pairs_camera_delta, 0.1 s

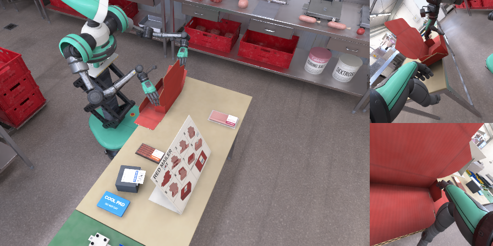R -205 -168 1789, 13 68 73, 52 58 -63, 96, tips 15 -37 105, 21 130 107, 4 131 107, -13 131 104, -31 125 83. L -40 -436 2004, -6 82 57, 20 -55 81, 55, tips 15 -12 124, 21 -81 125, 4 -82 125, -13 -83 122, -28 -84 109. Base. Camera 2119, 1 -64 -77

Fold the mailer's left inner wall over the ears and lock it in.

R: position x=-1 y=+9 z=+11 rotation rx=+3.1 ry=-2.0 rz=+1.3 thumb thumb_x=+0 thumb_y=+2 thumb_z=+1 index index_x=+0 index_y=+0 index_z=+0 middle middle_x=+1 middle_y=-22 middle_z=+11 | L: position x=+2 y=+3 z=+0 rotation rx=+0.1 ry=-0.1 rz=+0.1 grip=-1 thumb thumb_x=+0 thumb_y=+0 thumb_z=+0 index index_x=+0 index_y=+0 index_z=+0 middle middle_x=+0 middle_y=+0 middle_z=+0 ring ring_x=+0 ring_y=+0 ring_z=+0 little little_x=+0 little_y=+0 little_z=+0 | base forward=+0 left=+0 turn_left=+0.0
